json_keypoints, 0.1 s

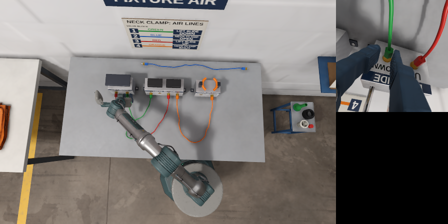R 710 245 69, 47 -17 -87, 35 94 0, 24. Base. Camera 332 99 1310, 16 -6 -99, -33 -95 0
{"arm": {"points": [653.9, 265.3, 173.3, 702.3, 223.9, 69.2, 717.7, 265.2, 69.3]}, "base": [0.0, 0.0, 0.000]}

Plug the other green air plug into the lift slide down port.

{"arm": {"points": [622.6, 249.4, 198.6, 668.8, 208.3, 93.4, 686.3, 248.7, 94.5]}}
